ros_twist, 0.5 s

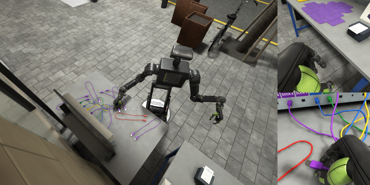R 347 -500 13, 52 32 -79, 52 -85 0, 7, tips 16 32 124, 16 64 125, 6 43 74, -10 40 66, -21 39 59. L 395 453 179, 39 -45 -80, -75 -67 1, 18, tips 15 -23 124, 15 -70 125, 6 -43 74, -10 -41 66, -22 -39 60. Base. Camera 984 -277 1310, -57 -2 -82, -15 99 8

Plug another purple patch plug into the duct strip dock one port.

right_twist: {linear: {x: 0.001, y: -0.002, z: 0.002}, angular: {x: 0.00, y: -0.01, z: -0.02}}
right_gripper: {position: 0.004}
right_thumb: {thumb_x: -0.002, thumb_y: 0.011, thumb_z: -0.001}
right_index: {index_x: -0.001, index_y: -0.012, index_z: 0.000}
right_middle: {middle_x: 0.000, middle_y: 0.000, middle_z: 0.000}
right_ring: {ring_x: 0.000, ring_y: 0.000, ring_z: 0.000}
right_little: {little_x: 0.000, little_y: 0.000, little_z: 0.000}
left_twist: {linear: {x: 0.000, y: 0.000, z: 0.000}, angular: {x: 0.00, y: 0.00, z: 0.00}}
left_gripper: {position: 0.019}
left_thumb: {thumb_x: 0.000, thumb_y: 0.000, thumb_z: 0.000}
left_index: {index_x: 0.000, index_y: 0.000, index_z: 0.000}
left_middle: {middle_x: 0.000, middle_y: 0.000, middle_z: 0.000}
left_ring: {ring_x: 0.000, ring_y: 0.000, ring_z: 0.000}
left_little: {little_x: 0.000, little_y: 0.000, little_z: 0.000}
cmd_vel: {linear: {x: 0.000, y: 0.000}, angular: {z: 0.000}}
